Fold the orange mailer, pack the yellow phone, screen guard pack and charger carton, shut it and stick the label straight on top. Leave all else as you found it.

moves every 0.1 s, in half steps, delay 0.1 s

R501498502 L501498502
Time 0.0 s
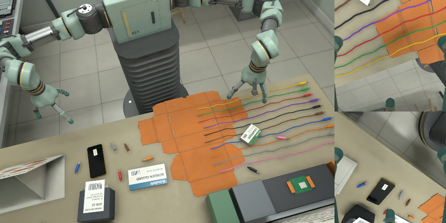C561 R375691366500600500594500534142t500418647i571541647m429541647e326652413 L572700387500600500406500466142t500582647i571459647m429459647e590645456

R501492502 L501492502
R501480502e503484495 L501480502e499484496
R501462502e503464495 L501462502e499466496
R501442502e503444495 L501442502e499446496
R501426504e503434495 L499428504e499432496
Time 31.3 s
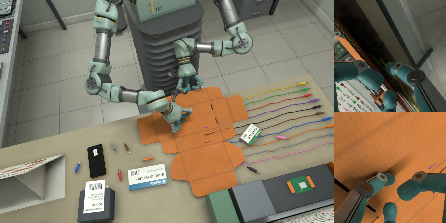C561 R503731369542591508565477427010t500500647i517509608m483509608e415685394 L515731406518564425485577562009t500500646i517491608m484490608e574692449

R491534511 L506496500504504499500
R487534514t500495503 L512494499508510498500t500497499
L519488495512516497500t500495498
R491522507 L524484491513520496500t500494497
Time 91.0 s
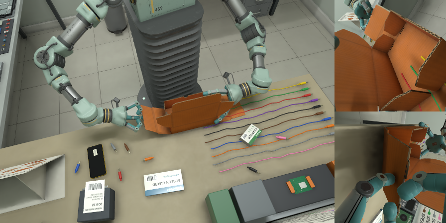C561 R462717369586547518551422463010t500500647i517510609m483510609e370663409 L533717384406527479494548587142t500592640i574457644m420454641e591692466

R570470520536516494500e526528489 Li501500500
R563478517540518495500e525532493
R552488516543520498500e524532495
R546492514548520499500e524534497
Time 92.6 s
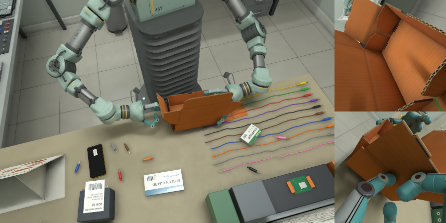C561 R481712373592533520531468410010t500501646i516509608m483510609e377673408 L534717384406528478494548588142t500600635i580454641m413449635e591692467

Lm502502502
Lt500495503i494503503
Rt500495502i501500501 Lt500492505i490505505m506504504
R501500504496498501500
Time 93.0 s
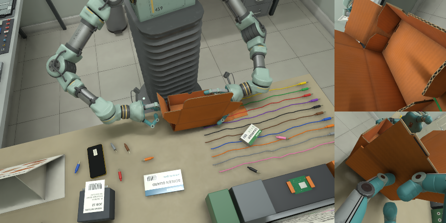C561 R481712373592533520531468410009t500500647i516510608m483510609e377673408 L534717384406528479494548588142t500601634i580454641m412449634e591692467

R494500502492496500500
R487500498484492501500 Lt500496502m504502503
R477502492473488501500i501501501
R470502488467486501500t500498501 Lt500494504i496503502m506504504
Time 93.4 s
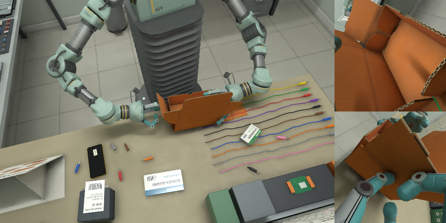C561 R480712373592534520532466412011t500498647i516509608m483510609e377673408 L534717384406528479495548588142t500596637i571459645m416451636e591692466

R465502487461484501500 Li497502502m505503503
R465502487458484499500t500501499 Lt500496503i499501501m504502502
R466500489458484499500i500499500 Lt500499501i502499500m501501501
R470500490462484498500t500502499
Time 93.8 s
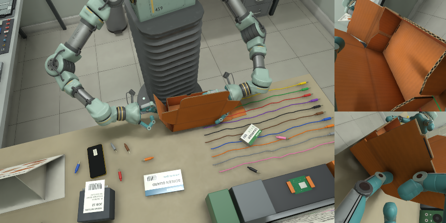C561 R476713371590538520538451422012t500496648i517510609m483510609e376672409 L533717384406527479494548588142t500592640i569460647m419452638e591692466

R475500493469486500500t500503499i499499499 Li503499499
R484500496475490501500 Li502499499m500501501
R491498498
R496498501492496500500t500502499
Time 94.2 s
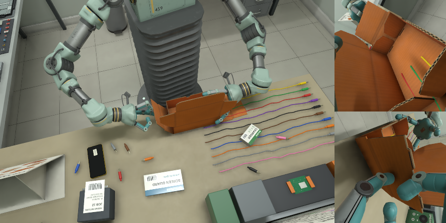C561 R471713369589542520544437436010t500499647i516509608m483510609e374671410 L533717384406527479494548588142t500593640i572459646m417452638e591692466

Lt499500500i501499499m501500500
hold
hold
hold
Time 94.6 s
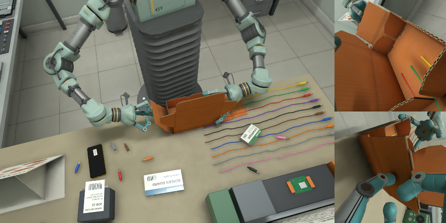C561 R471713369588542520545436438010t500501646i516509608m483510609e374671410 L533717384406527479494548588142t500593640i573458645m417451637e591692466

Lm500501501
hold
R501496504
Rt500499500
hold
R501496504
hold
Rt500501500
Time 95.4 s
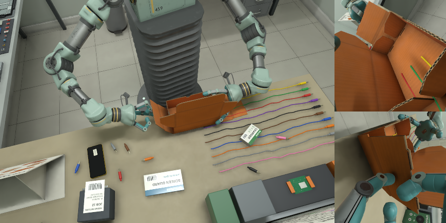C561 R471713369588542520545436438009t500500647i516509608m483510609e374671410 L533717384406527479494548588142t500594639i573458645m416451637e591692467

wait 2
Lm501500500
Lt500501500m499500500
Lt500502498i502499498m498499498
Lt500503497i503498497m497498497
Lt500504497i505497497m496498497
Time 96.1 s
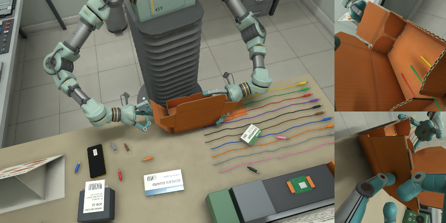C561 R471713369588542520545436438009t500500647i516509608m483510609e374671410 L533717384406527479494548587142t500595639i573458644m415450636e591692466

Lt500510492i515491490m490495493
Lt500510491i515492490m490495493
Lt500509492m492497494
Lt500505495
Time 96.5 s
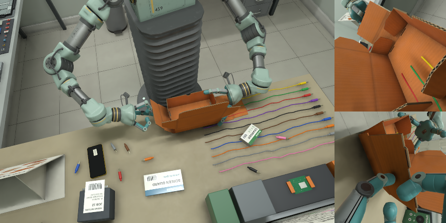C561 R471713369588542520545436438009t500500647i516509608m483510609e374671410 L533717384406527479494548587142t500604631i585451637m405445629e591692466

Lt500499500i499500500m502502502
Lt500494505i494503504m508504507
hold
Lt500495505
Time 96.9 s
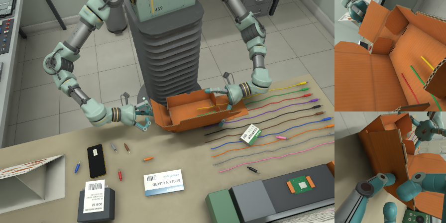C561 R471713369588542520545436438009t500500647i516509608m483510609e374671410 L533717384406527479494548588142t500605629i587450635m405445629e591692467

Lt500495504i496502503m504503504
Lt500495503i496502502m504503503
Lt500495504i495503503m505504504
Rt500499500 Li497502501m504503503
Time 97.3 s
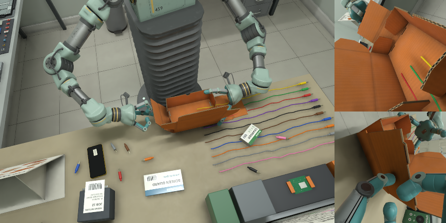C561 R471713369588542520545436438010t500500647i516509608m483510609e374671410 L533717384406527479494548588142t500601633i582452638m409447632e591692466

Lt500498502i499500500m501502501
Lt500498502i501499500
Li502499499m500501500
Lt500499501i503499499
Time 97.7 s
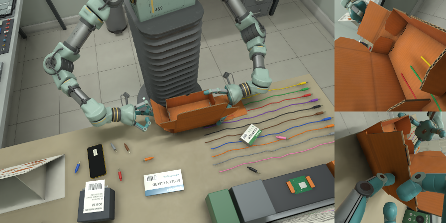C561 R471713369588542520545436438009t500500647i516509608m483510609e374671410 L533717384406527479494548588142t500600635i580454639m411449634e591692466

R510494507504502499500
R522492512512504499500 Lt500499500i502499499
R536490517520508498500 Li501499499
R546490516527510499500 Lt500499500i501499499
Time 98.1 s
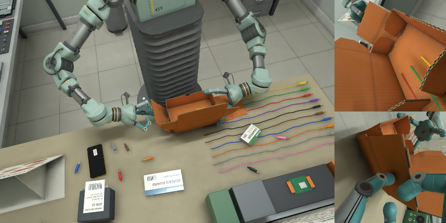C561 R472713370589541520544437436009t500500646i516509608m483510609e375672409 L533717384406527479494548588142t500600635i583452638m410449633e591692466

R549490517531512500500t500500501 Lm501500500
R548492515535514500500 Lm501500500
R541494513540516501500
R535498513540516503500 Lm499500500
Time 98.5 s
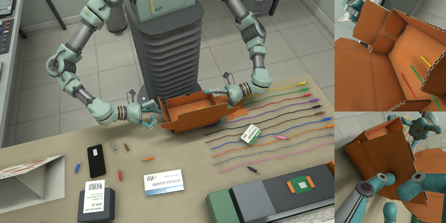C561 R479712372590537521539449424009t500500647i516509608m483510609e378673408 L533717384406527479494548588142t500600634i583452637m411449633e591692466

R527498509536514502500
R519498507530512504500
R512498505521508502500
R507498504 Lm502501501
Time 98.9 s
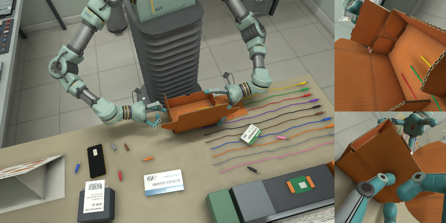C561 R483712373591535521534463414009t500500647i516509608m483510609e379674407 L533717384406527479494548588142t500600634i584452637m409448632e591692466

Rt500500499 Lt500500501
hold
hold
Lt500499500
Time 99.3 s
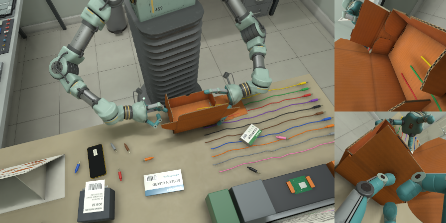C561 R484712373592534521533468411009t500500646i516509608m483510609e379674407 L533717384406527479494548588142t500601634i584452637m411449633e591692467

Lt500498501i499500500m501501501
Lt500492504i490506506m508505506
Rt500500501 Lt500484508i477514510m519511511
Lt500478510i468519511m528517514
Lt500480508i472516507m526516512
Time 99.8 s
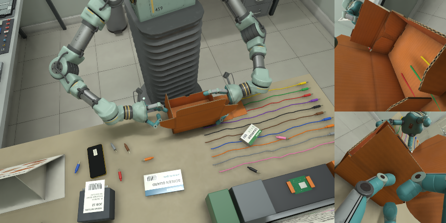C561 R484712373592534521533468411010t500500647i516509608m483510609e379674407 L533717384406527479494548588142t500589640i565463646m423456641e591692467

Rt500499500 Lt500477509i475514506m527517510
Lt501479509i488507505m520515509
Lt501485507i502499503m510513507
Lt501490505i513493500m503512505
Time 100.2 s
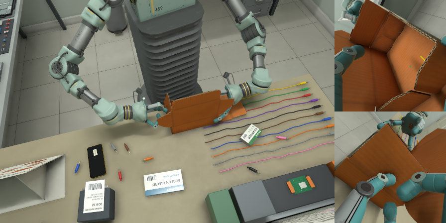C561 R484712373592534521533468411010t500501646i516509608m483510609e379674407 L533717384406527479494548588132t500585644i544475652m429453643e591692467

Lt501492504i516491498m500512504
Rt500497502 Lt501493503i514492497m501510503
R501498504 Lt501494503i510494497m503508503
Lt501494502i508495497m504506503
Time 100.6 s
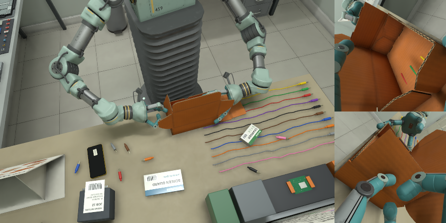C561 R484712373592534521533468411010t500501646i516509608m483510609e379674407 L533717384406527479495548588142t500587644i560465651m422454642e591692466

Rt500497502 Lt501494502m504505503
Lt500495502i504497498
Li503498499m504504503
hold
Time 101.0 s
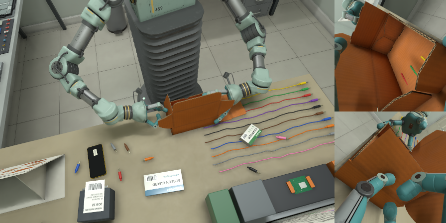C561 R484712373592534521533468411009t500500647i516509608m483510609e379674407 L533717384406527479494548587142t500588644i567461648m421454642e591692466

Li502499499
Lt500497502i501500500m503503502
Lt500499500i499500500m501501500
Lt500501499i500500501m499500499
Lt500502498i501499499m498499498
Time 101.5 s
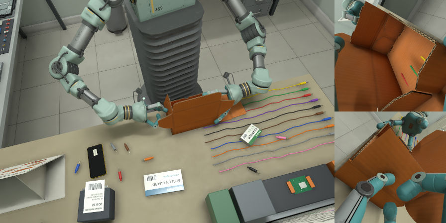C561 R484712373592534521533468411009t500500647i516509608m483510609e379674407 L533717384406527479494548588142t500589644i569460647m421454641e591692466

Lt500503498i503498498m497498498
Lt500504497i505497497m497498497
Lt500509493i513492491m491496493
Li513493492m492496493
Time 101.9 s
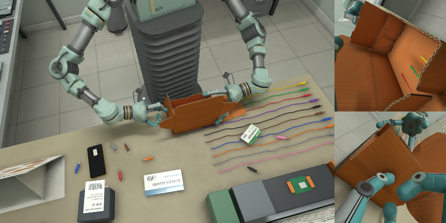C561 R484712373592534521533468411010t500499647i516509608m483510609e379674407 L533717384406527479494548588142t500593640i571459646m417451638e591692466

Lt500506495i510495493m493497494
Rt500500499 Lt500502498
Rt500501499 Lt500499500i502499498
R502498501509504502500 Lt500498502i496502503m500501500
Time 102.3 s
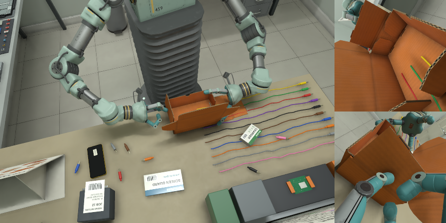C561 R484712373592534521533468411010t500498647i516509608m483510609e379674407 L533717384406527479494548587142t500601633i583452638m410448633e591692467

R506498500519506503500 Lt500491506i487507507m508505506
R510498499535510505500t500501500e515510494 Lt500484509i476514511m519511512
R516498499541512507500e519518495 Lt500478510i469518510m528516514
R526498503545514506500e526524495 Lt500487505i482511505m518510509
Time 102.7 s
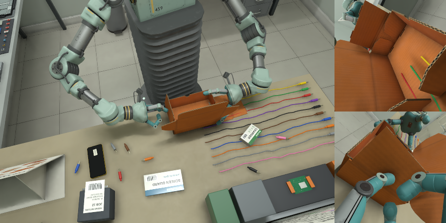C561 R484712372592533522531475408010t500500647i516509608m483510609e380674406 L533717384406527479494548588142t500595638i573458644m415451636e591692467

R535502507541512507500e529524492 Lt500490505i491505504m512507506
R547512512529510508500 Lt500495504i504498501m505505503
R552522514516506512500 Lt500497503i508495500m502503502
R546524514502502522500 Lt500499501i510494498m500502501
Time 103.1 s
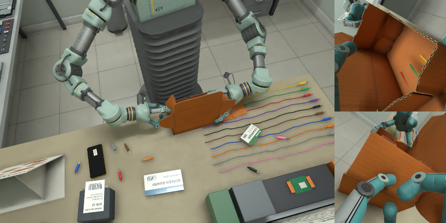C561 R488712373592531523525497403011t500502645i516509608m483510609e383677406 L534717384406528478494548588142t500587643i556468651m424455641e592692467

R532520512493500533500t500496502 Lt500499500i509494497m499501501
R519512507489500536500 L496496501t501500500i508495497m499501500
R507506502489502534500t500496502 Li506497497m499501500
Rt500496502 Lt500501500i505498498m501500500
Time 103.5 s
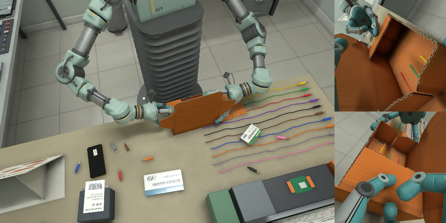C561 R494716374587543522525500403010t500502646i516509608m483510609e386675401 L534717384406528479494548588142t500589642i566462648m420454640e591692467

R501502502496500514500t500496502 Li504498499m501500501
Li503498499m501499501
Rt500497502 Lm501500501
hold
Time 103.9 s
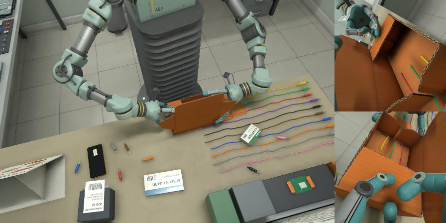C561 R494717374583552520524499403009t500500646i516509608m483510609e387671399 L534717384406527479494548587142t500590642i572459646m418453639e591693467

hold
R501504504498498509500t500497502 Lt500500499m501500501
R502508501496498516500 Lt500500499m501500500
R502514501493496527500 Lt500501499m499500499
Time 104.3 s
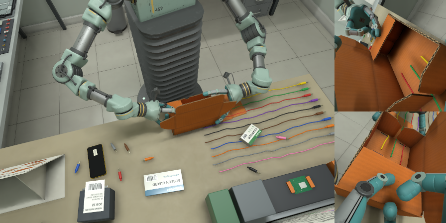C561 R494717374581555520525500403009t500500647i516509608m483510609e387670398 L534717384406527479494548587142t500590641i572458646m417452638e591693467

R504520499489496536500 Lt500503499i502499499m498499499
R504518499487496543500 Lt500504498i504498498m497498498
R504516501486498547500 Lt500505497i506497496m497498497
R501514502485498550500 Lt500503498i508495494m498499497
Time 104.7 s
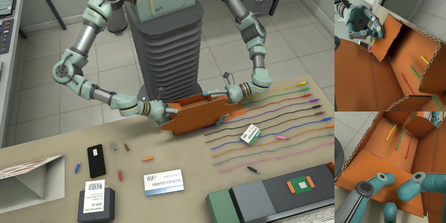C561 R494720373571568519526500404010t500499647i516509608m483510609e390667394 L533717384406527479494548587142t500593640i574457645m414451636e591693466

R498514501486500552500t500499501 Lt500501499
R496514501485500550500 Lm500500499
R494512500485500548500 Li502499498m503501502
R494512500487500541500t500499500 Lm504502504
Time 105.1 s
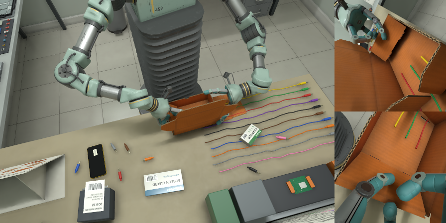C561 R494722373552585514527500404010t500499648i516509608m483510609e397661388 L534717384406527479494548587142t500595638i581453640m414451635e591693467

R493508498489500534500 Lm504502504
hold
R496504501496500514500 Lt500497502i496502503m503502502
Lt500493504i491505505m507505504
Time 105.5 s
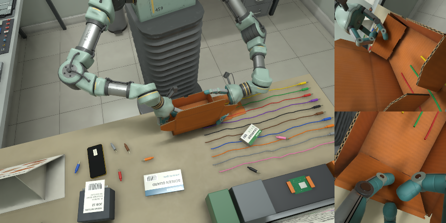C561 R493724373536593509526500404010t500499647i516509608m483509608e404657384 L534717384406527479494548587142t500595638i581453639m416451637e591693467

Lt500491504i489507506m510506505
Rt500501500 Lt500494503i494504503m506504504
Li498501501m503502502
R499500502 Lt500495503i499500501m503502502
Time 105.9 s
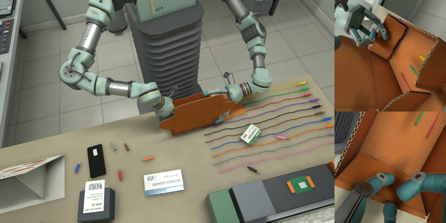C561 R493724373535593509526499404009t500499647i516509608m483510608e404656383 L534717384406527479494548588142t500591641i572459644m420454639e591693467

R499502502501500502500 Lt500496503i501499501m502502502
R496504501498500509500t500500499 Lm501501502
R494508502496500516500m501500500 Li502499499
R492512500493498527500 Lt500498501m501501501
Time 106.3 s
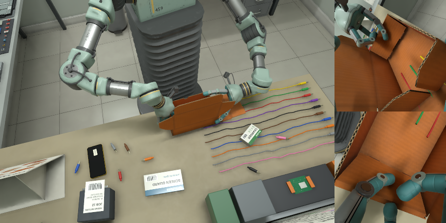C561 R492724372533594508526499403009t500500647i516509608m483510608e405656383 L534717384406527479494548588142t500590642i573457645m420453640e591693467

R490514501491498536500
R490514501489500543500
R492516500488500545500t500501500m500500502 Li501499500m501501501
R492516500486500547500m499500503
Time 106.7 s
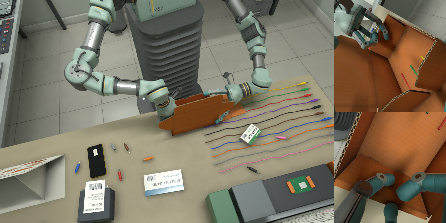C561 R491726372517599504526500404009t500500646i516509608m484510606e411653380 L534717384406527479494548587142t500590642i574457644m420453640e591693466

R490516501486500547500 Lt500499501
R487516499487500549500t500500501 Li501500500
R489516499488500545500m502499502
R490516501491500540500t500498502m503499503
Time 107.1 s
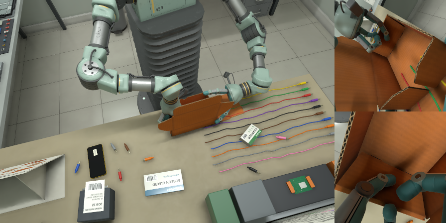C561 R490726372491600497526499404012t500502645i516509608m481510608e428647376 L534717384406527479494548587142t500590643i576456644m420453640e591693466

R490516501492500531500
Rt500497502
Rt500496502m505500500 Lt500502499i500499499m499499499
R490512503 Lt500507495i506496495m494497495
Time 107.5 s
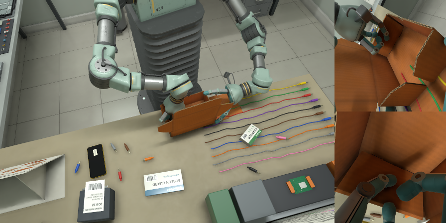C561 R489726371479597493526498404012t500503646i516509608m481509610e435645375 L534717384406527479494548587142t500589643i576456644m420454641e591693466

Rt500495503m506500499 Lt500509493i509495492m493496494
Lm496498496
Rt500494503m506500499 Li505497496
Rt500494503
